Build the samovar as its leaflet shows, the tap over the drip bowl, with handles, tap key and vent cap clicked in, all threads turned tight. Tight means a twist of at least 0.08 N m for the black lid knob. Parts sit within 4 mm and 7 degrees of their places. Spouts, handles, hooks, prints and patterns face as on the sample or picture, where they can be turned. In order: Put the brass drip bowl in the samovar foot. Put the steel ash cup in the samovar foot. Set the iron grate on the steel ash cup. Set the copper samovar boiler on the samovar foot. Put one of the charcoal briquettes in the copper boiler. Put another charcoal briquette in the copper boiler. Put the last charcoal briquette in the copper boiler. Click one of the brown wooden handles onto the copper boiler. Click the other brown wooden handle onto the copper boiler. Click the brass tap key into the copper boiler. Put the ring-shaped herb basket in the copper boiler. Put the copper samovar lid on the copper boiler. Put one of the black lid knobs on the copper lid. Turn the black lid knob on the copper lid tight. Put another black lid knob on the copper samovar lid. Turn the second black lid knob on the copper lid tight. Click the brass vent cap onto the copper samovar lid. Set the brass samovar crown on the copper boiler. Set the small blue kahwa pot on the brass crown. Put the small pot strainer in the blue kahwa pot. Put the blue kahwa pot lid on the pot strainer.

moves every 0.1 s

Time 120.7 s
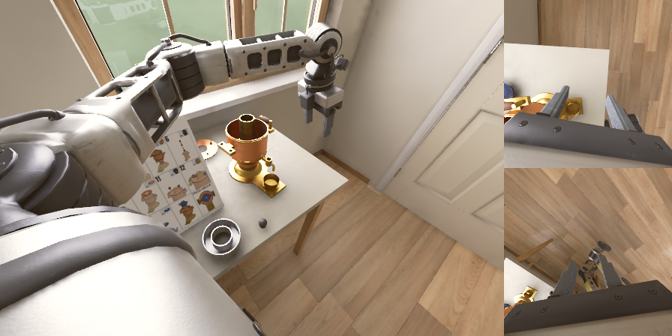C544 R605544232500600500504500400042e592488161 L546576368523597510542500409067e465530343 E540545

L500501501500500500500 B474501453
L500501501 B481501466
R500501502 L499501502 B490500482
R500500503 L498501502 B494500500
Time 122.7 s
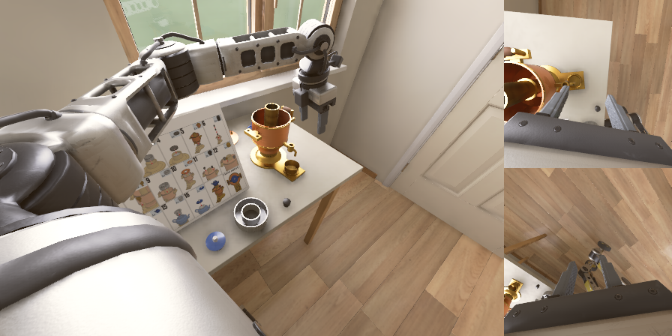C544 R605544232500600500504500400042e592488161 L541574370523597511542500409067e461529343 E540545

L460488520
L452486523500499500503
L447486523500498500500
L445487522
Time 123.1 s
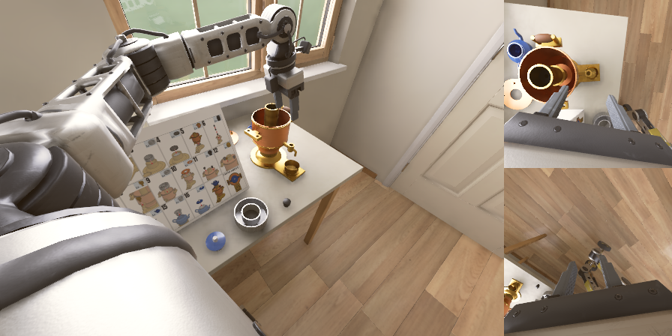C544 R605544232500600500504500400042e592488161 L522568380523597511544500410070e446528342 E540545

L443487520500499500500
L442488518500498500500
L441488515
L441489512500499501503
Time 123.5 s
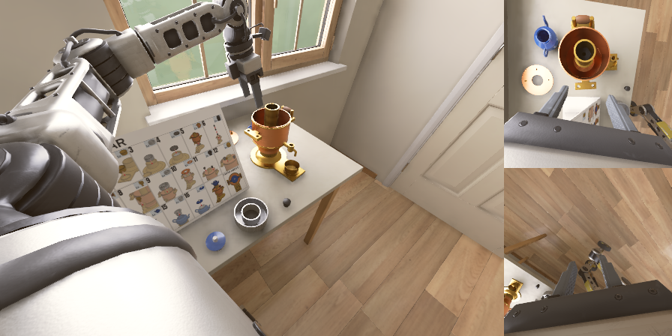C544 R605544232500600500504500400042e592488161 L500564387523597512546500411070e430528337 E540545

L440490509500498501500
L440490507
L439492503500498500500
L439495500
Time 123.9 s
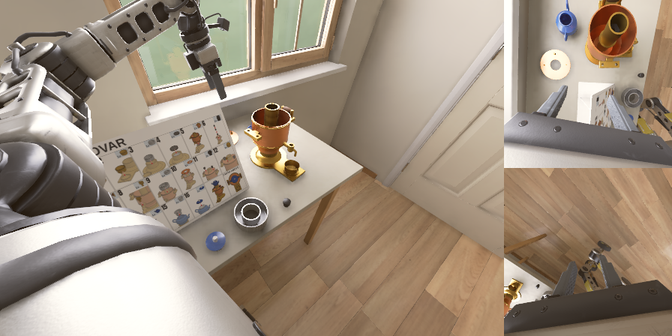C544 R605544232500600500504500400042e592488161 L470559390522597512548500413073e416528330 E540545

L439500496500498501500
L439505493
L442515490500499500500
L446524488500498500500
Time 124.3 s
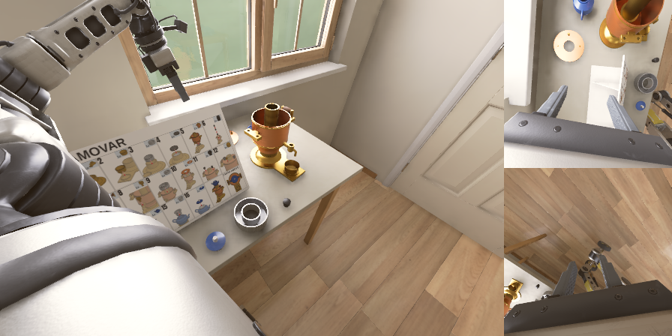C544 R605544232500600500504500400042e592488161 L444561388522597513550500414073e403530318 E540545

L448530486e475506469
Re500503500 L450532484e478507469
Re501501500 L452533482499499500500e480506468
L453533480500498500500e483502467
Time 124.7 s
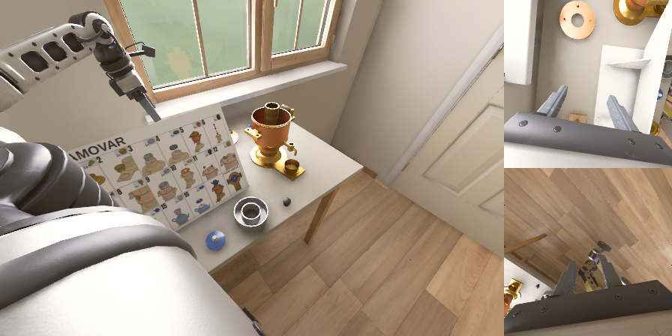C544 R605543232500600500504500400042e592488161 L422574381521597513552500414073e393532305 E540545

L453533477500498500500e485504467
L453532475e487504468
L454532474500499500500e490506471
L455533473
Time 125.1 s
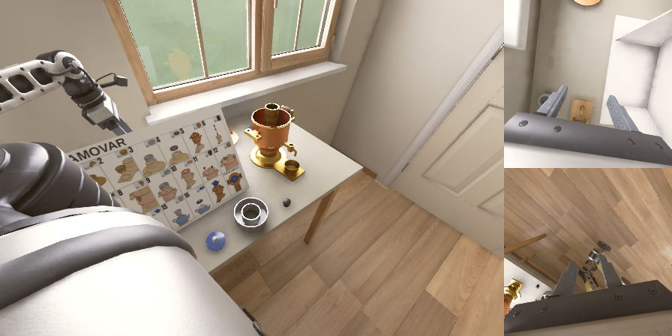C544 R605544232500600500504500400042e592488161 L402589370521597513554500416073e387535291 E540545

L458534472500498500500
L460534471
L465531474e497511479
L470527477500499501500
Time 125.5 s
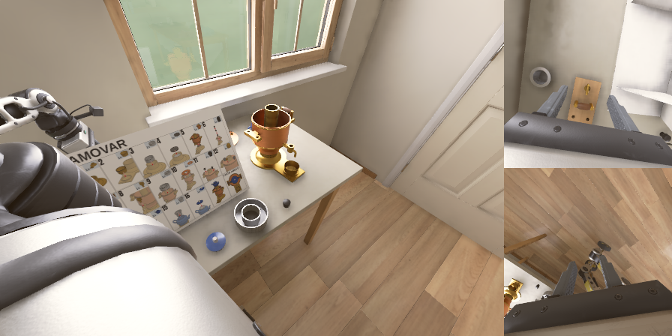C544 R605545232500600500504500400042e592488161 L384604358521597514555500417073e385538281 E540545

L477523481
L483519486
L489514491
L493508495
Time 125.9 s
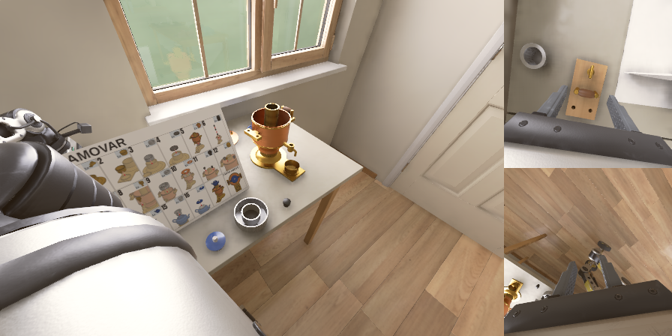C544 R605544232500600500504500400042e592488161 L377612352520597514556500417073e384540277 E540545

L497504498
hold
hold
L500499500
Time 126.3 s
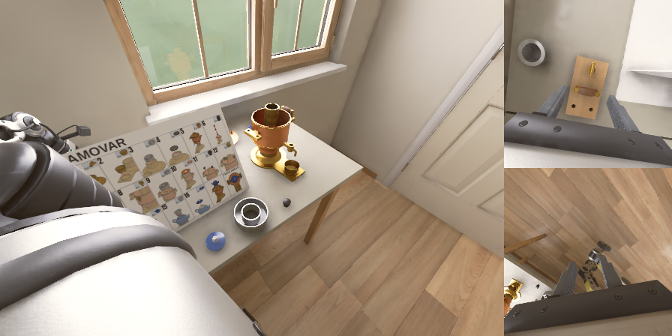C544 R605544232500600500504500400042e592488161 L376613351520597514556500417073e384540277 E540545

hold
hold
hold
L500504500
L500509500500500499500
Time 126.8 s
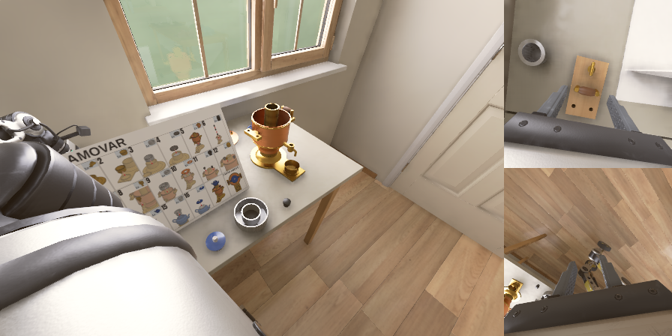C544 R605544232500600500504500400042e592488161 L376613351520597514556500417073e384540277 E540545

L500515501
L500520500
L501520500
L500516500
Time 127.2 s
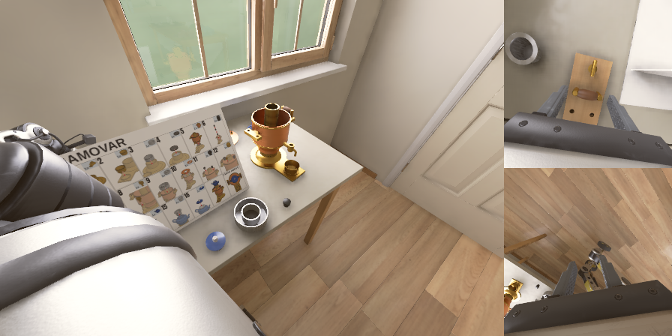C544 R605544232500600500504500400042e592488161 L376621351521597514556500417073e385543279 E540545

L500511500e502509501
L500508500e501506502
Le500502502
hold
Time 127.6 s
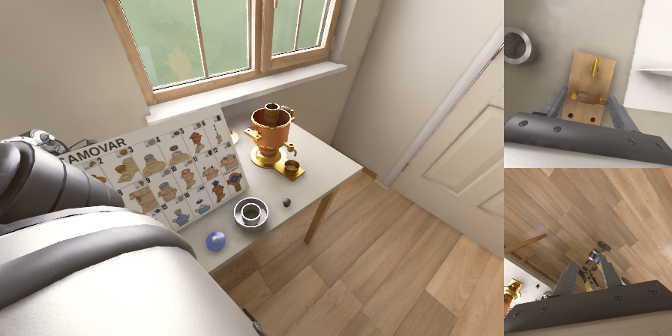C544 R605544232500600500504500400042e592488161 L376625351521597514556500417073e386546280 E540545

hold
hold
L500500500500500500460
L500500500500500500460
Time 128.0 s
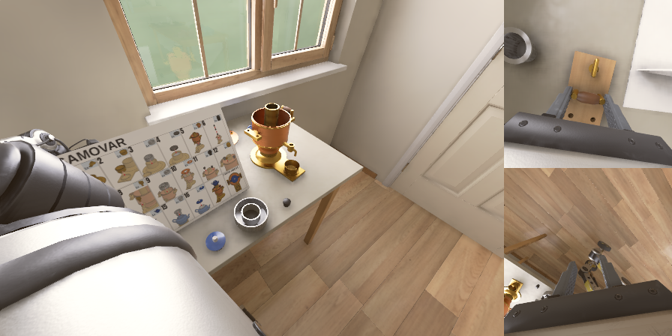C544 R605544232500600500504500400042e592488161 L376625351521597514556500417057e386545280 E540545

L500500500500500500460
L500500500500500500490
L500500500500500500490
L500500500500500500490
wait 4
L500495500
L500488500
L502476500
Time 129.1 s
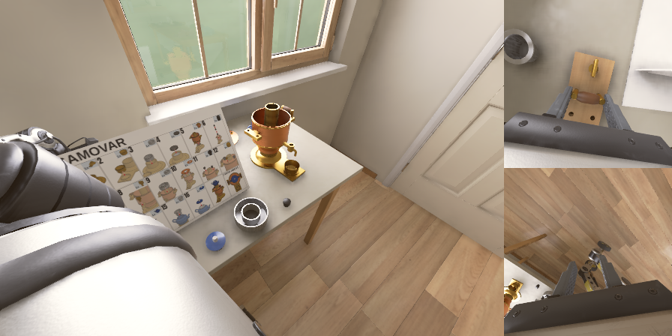C544 R605544232500600500504500400042e592488161 L376622351521597514556500417056e385544279 E540545

L505466501500499500500
L513457504e497484492
L522451507e498485492
L528449508500499500500e498482497
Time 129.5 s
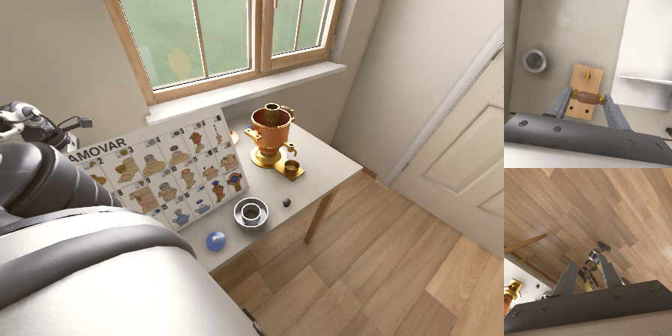C544 R605544232500600500504500400042e592488161 L380607352521597514556500417056e384538276 E540545

L531450509e499484499
L534450510500499499500e499486505
L535451511500499499500e500489509
Re499498500 L536452510499499500500e502490513
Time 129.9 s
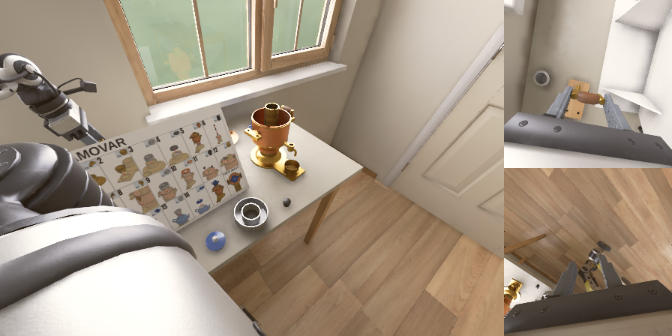C544 R605544232500600500504500400042e592488161 L394585356520597515558500418056e384531277 E540545

L537454511500499500500e503490518
L539456512500499500500e504491521
L541458513500498499500e506494527
L546464514500498499500e508495531
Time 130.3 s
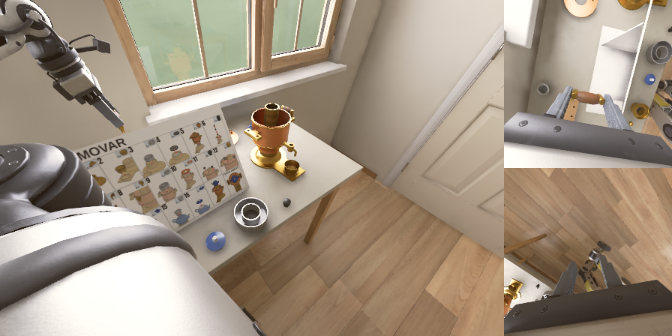C544 R605544232500600500504500400042e592488161 L410565361520597515559500420056e386527286 E540545

L550471514e511499536
L554479516500498500500
L556486517
L557493517500498500500
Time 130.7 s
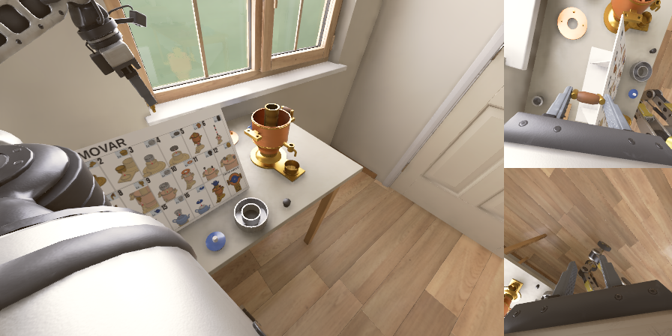C544 R605544232500600500504500400042e592488161 L435553369519597515562500421056e392527302 E540545

L558497517500498500500
L558500517500498499500
L558500517501498499500
L558500517501498500500
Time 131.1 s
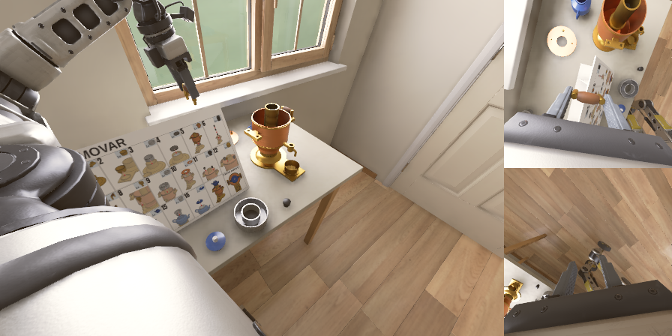C544 R605544232500600500504500400042e592488161 L461553376519597515564499423056e404529320 E540545

L558501517500498500500
L556506517500498500500
L552513516501498500500
L546527514501498500500e531506517
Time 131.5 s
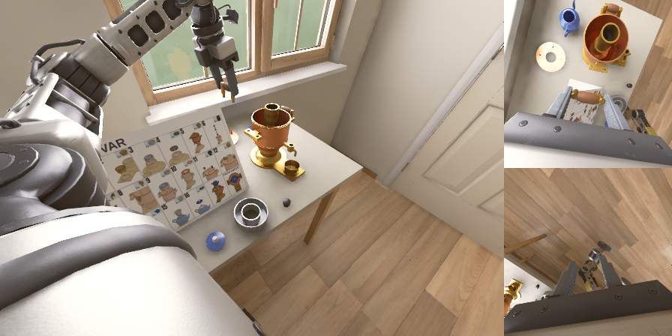C544 R605544232500600500504500400042e592488161 L485555383518597516567500425056e423533334 E540545

L539539511
L530543509500499499500
L521543506
L511537503
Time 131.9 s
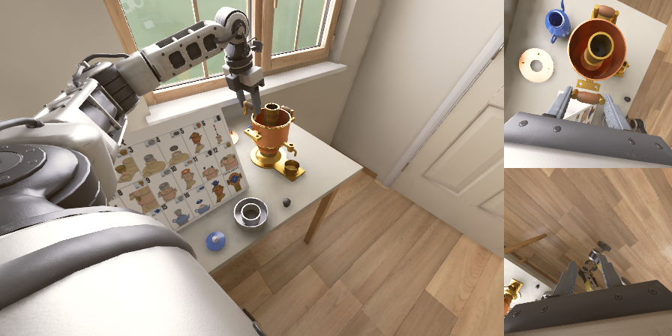C544 R605544232500600500504500400042e592488161 L499573387518597516568499427056e431537338 E540545

L505530501
L501520501
L500512500
L499505500
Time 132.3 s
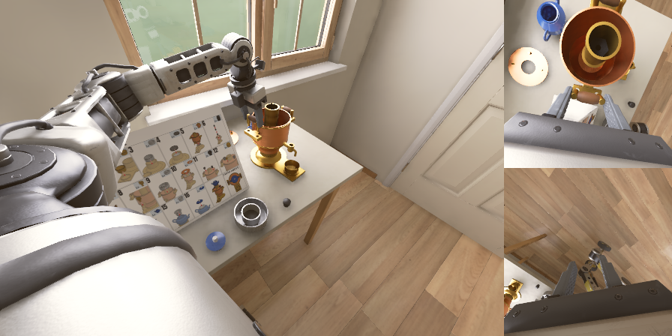C544 R605544232500600500504500400042e592488161 L500583388519597516568499426056e431540338 E540545

hold
hold
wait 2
L500501500
L500502499
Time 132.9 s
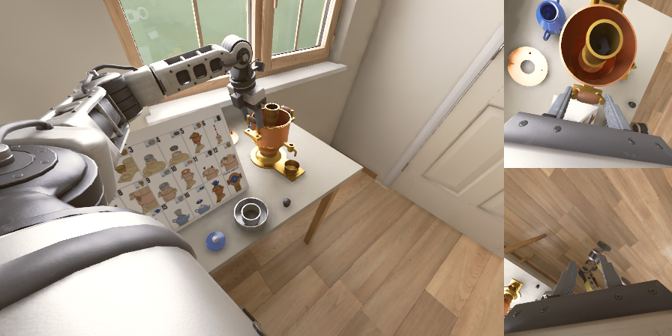C544 R605544232500600500504500400042e592488161 L500583388519597516568499426056e431540338 E540545

L500504499
L499505499
L499505500
L500505500
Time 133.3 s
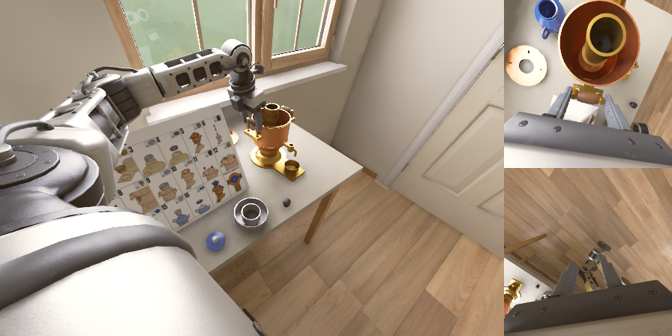C544 R605544232500600500504500400042e592488161 L500585387519597516568499426056e431541337 E540545

L500505500
L500505500
L500505500
L500505500
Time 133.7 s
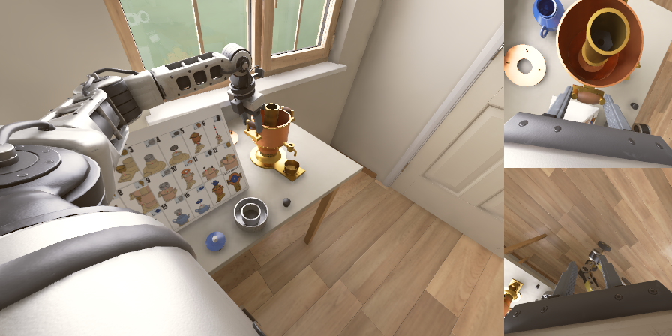C544 R605544232500600500504500400042e592488161 L500588387519597516568499426056e431542337 E540545

L500505500
L500505500
L500504500
hold
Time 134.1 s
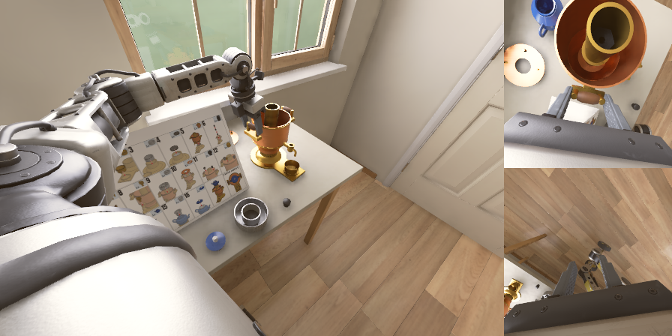C544 R605544232500600500504500400042e592488161 L500589387519597516568499426056e431542337 E540545

hold
hold
L500502501
L501503501
L501504501
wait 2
L501505501
L501506501
L501507501
hold
L501507502500499500500
hold
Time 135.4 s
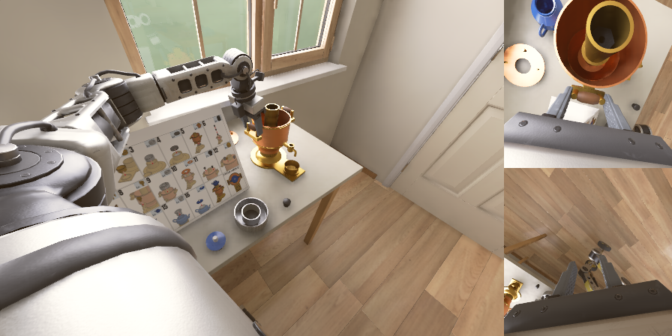C544 R605544232500600500504500400042e592488162 L500590388519597517568500427056e431542338 E540545

hold
L500503501
L500500500
L500499500
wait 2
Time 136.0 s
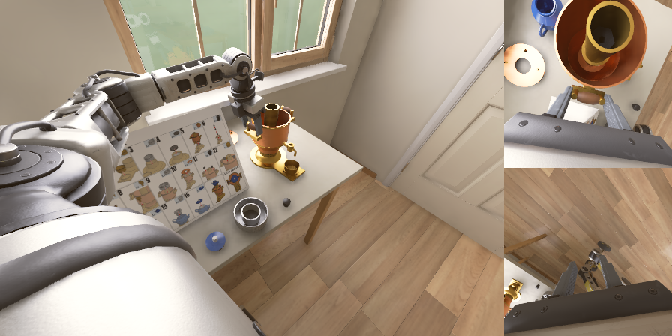C544 R605544232500600500504500400042e592488161 L500590387519597517568500427056e430542337 E540545

L500499500500500500511
hold
hold
hold
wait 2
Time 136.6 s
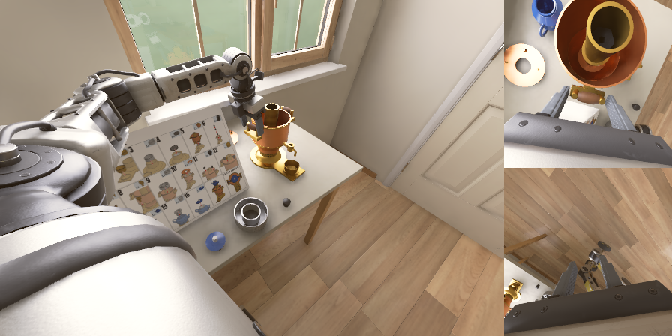C544 R605544232500600500504500400042e592488161 L500589387519597517568500427067e430542337 E540545

L500495500
L499487500
L498475501500499500500
L495466503500496500496
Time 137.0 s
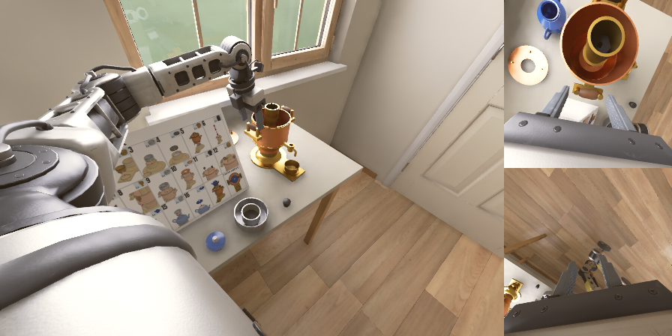C544 R605544232500600500504500400042e592488161 L499582387518597517569500427067e431541337 E540545

L484460506499489501500
L470459510499482501493
L458461513498474501500
L450467514497468502492
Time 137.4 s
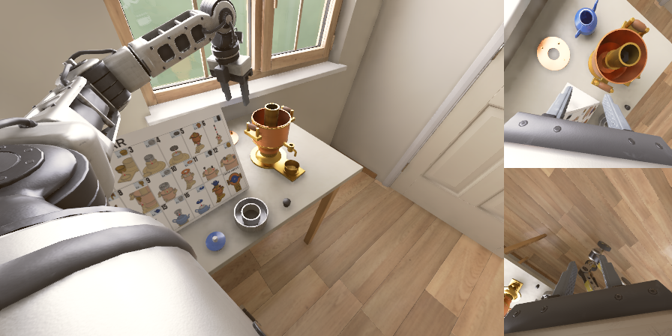C544 R605544232500600500504500400042e592488161 L488566391513597519585499447057e428535337 E540545

L446478512497465502500
L445490509497464501493
L445503506497463501500
L446514503497463501492
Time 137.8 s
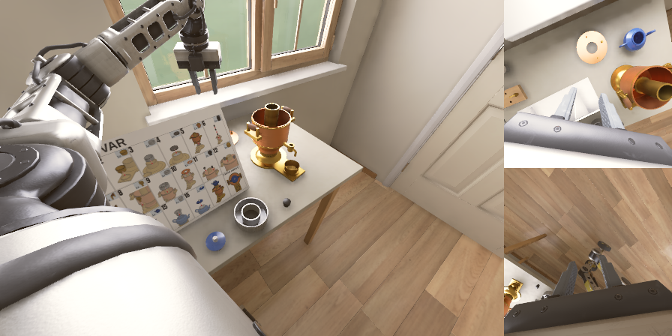C544 R605544232500600500504500400042e592488161 L461562395499598518600500505034e421533333 E540545

L448523500497464500500
L449528496497464499495
L449529492497463499500
L450529489497463499500
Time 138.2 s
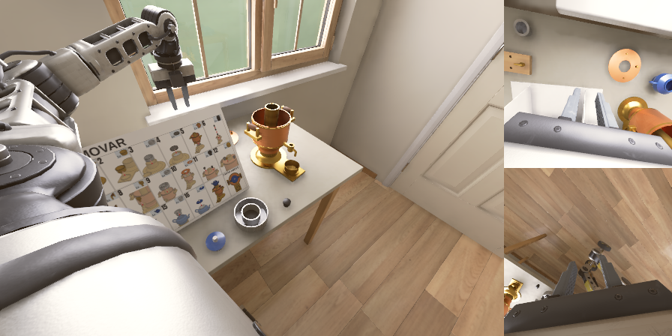C544 R605544232500600500504500400042e592488161 L441572394493599512586500551029e410533326 E540545

L452529486498464498500
L453529483498464498500
L454529479498463497500
L455529476499463497500e480489477
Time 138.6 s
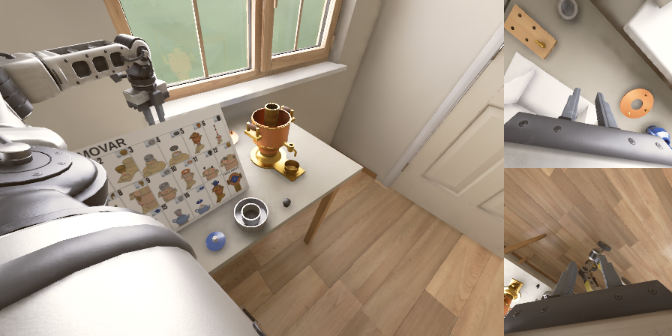C544 R605544232500600500504500400042e592488161 L418586385492600503540500592029e401529316 E540545

L457529473499463497500e482490476
L458529471499464497500e484490475
L458530468500464497500e485490475
L460531466500465497500
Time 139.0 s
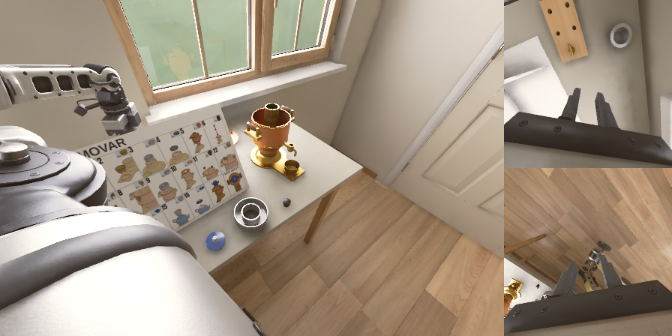C544 R605544232500600500504500400042e592488161 L400600372496600500486500599029e393524305 E540545

L465530467500469497500
L471527471500473498500
L478522477501479499500
L483519481501484499500
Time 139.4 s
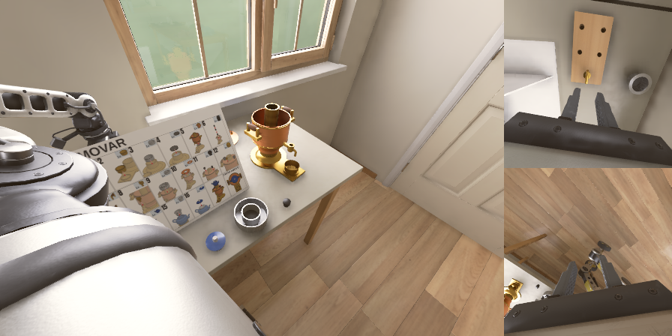C544 R605544232500600500504500400042e592488161 L388611360499600500451500587029e390521298 E540545

L489514487500490499500
L494508493500495499500
L498503498500498500500
hold
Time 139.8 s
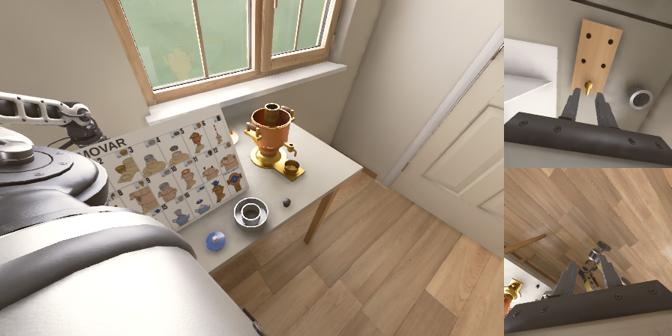C544 R605544232500600500504500400042e592488161 L386614358500600500444500583029e390521296 E540545

hold
L500500500
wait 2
L500504500500499500500
L500508501
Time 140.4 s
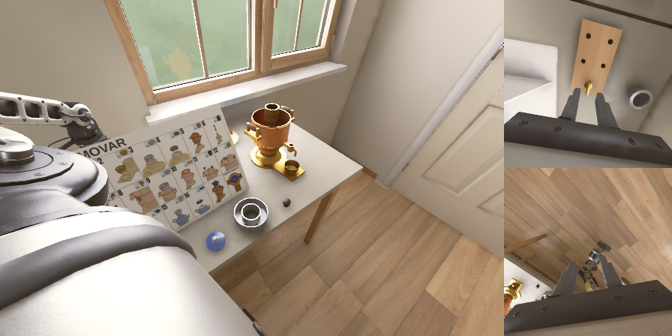C544 R605544232500600500504500400042e592488161 L386614358500600500444500583029e390521297 E540545

L501514501500499500500
L500519500500499500500
L500519500
L500515500e502507506
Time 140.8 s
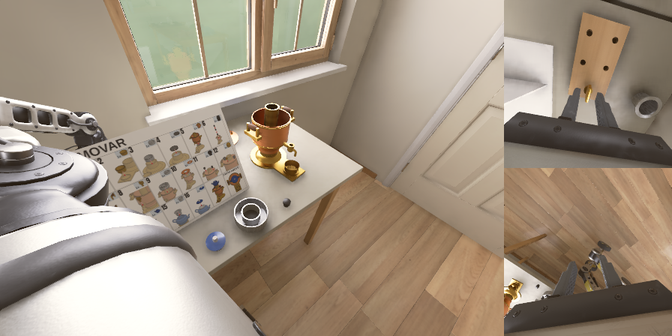C544 R605544232500600500504500400042e592488161 L386622358500600500443500582029e391523300 E540545

L501510500e501506504
L500507500e500506502
Le500503501
L500501500
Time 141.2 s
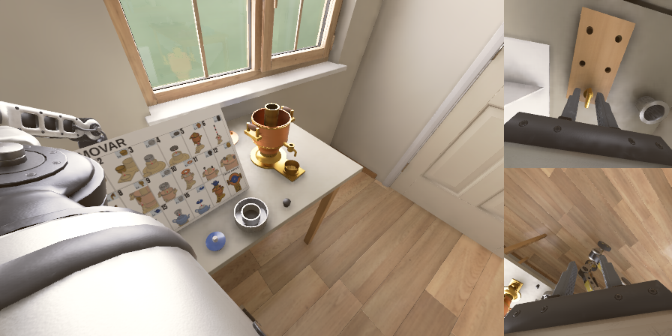C544 R605544232500600500504500400042e592488161 L386625358500600500443500582029e391525301 E540545

hold
hold
L500500500500499500471
hold
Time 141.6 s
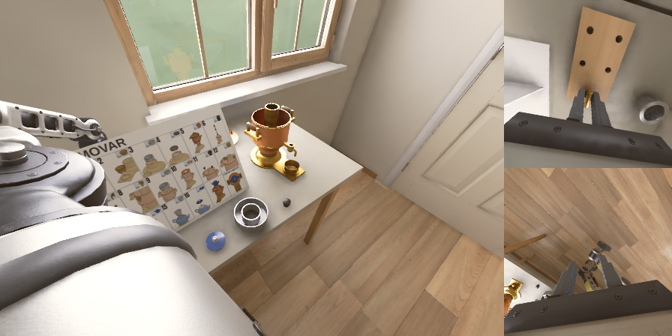C544 R605544232500600500504500400042e592488161 L386625358500600500442500582006e391525301 E540545

hold
hold
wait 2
L500495500
L501488501500501500500
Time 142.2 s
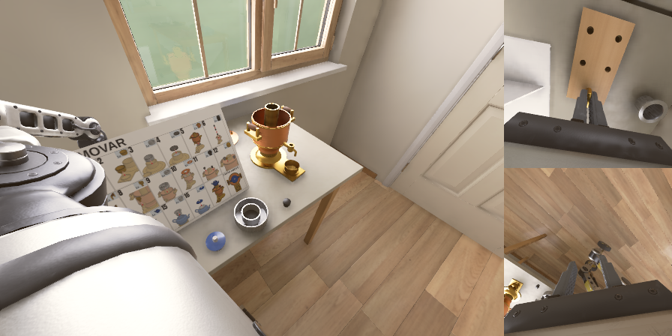C544 R605544232500600500504500400042e592488161 L386623358500600500442500582006e391525301 E540545

L503478503500503500500
L507472507500505500500
L517472516500511500500
L528475526500518499500
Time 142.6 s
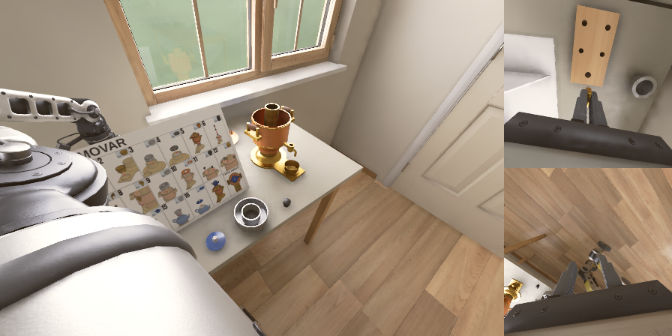C544 R605544232500600500504500400042e592488161 L391612363500600500453500588006e391522299 E540545

L537477532500524500500
L541477534500527500500
L545477534500529500500
L546477533500529500500
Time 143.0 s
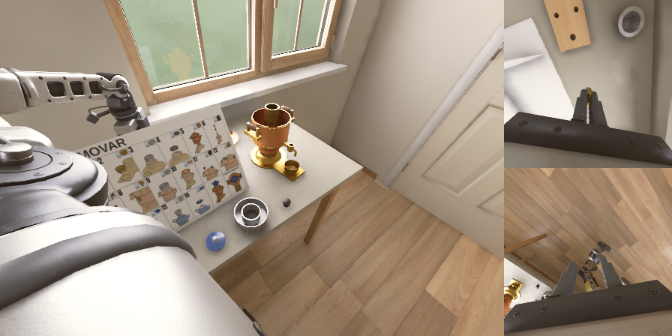C544 R605544232500600500504500400042e592488161 L410602378500600500493500600006e395526308 E540545

L547477530500529500500
L547477527501529500500
L548477525501529500500
L548477522500529500500
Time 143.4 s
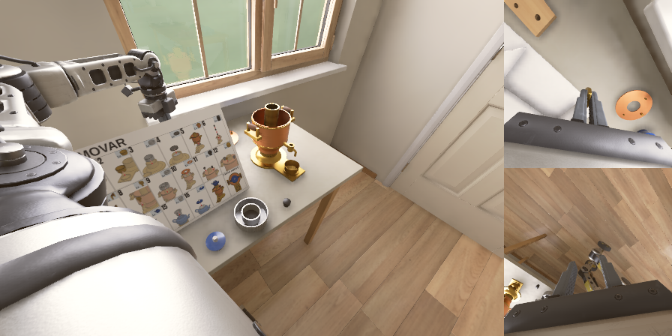C544 R605544232500600500504500400042e592488161 L430592389500600500536500593006e404531320 E540545

L549478519500530500500
L549478517501530500500e529505525
L549479514501529500500e530500523
L550481511500529500500
